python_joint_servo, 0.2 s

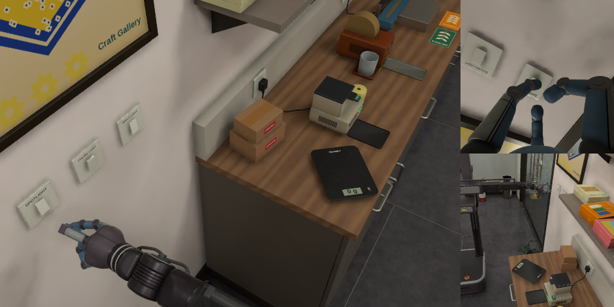R joints -95 141 141 -27 -15 -63, 1 958 1174, 4 97 -23, -100 4 0, 10, tips 0 0 147, 17 9 108, -17 10 108. Torso joints 751. Camera -251 374 2003, 56 38 -74, 57 -82 0
arm.servo_j([-1.652, 0.141, 0.141, -0.464, -0.263, -1.091])
arm.gripper.move(0.010)
arm.move_thumb(0.000, 0.000, 0.147)
arm.move_index(0.017, 0.009, 0.108)
arm.move_middle(-0.017, 0.010, 0.108)
torso.move(0.751)

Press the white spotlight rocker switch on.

arm.servo_j([-1.654, 0.159, 0.159, -0.541, -0.236, -1.019])
arm.gripper.move(0.009)
arm.move_middle(-0.017, 0.010, 0.109)
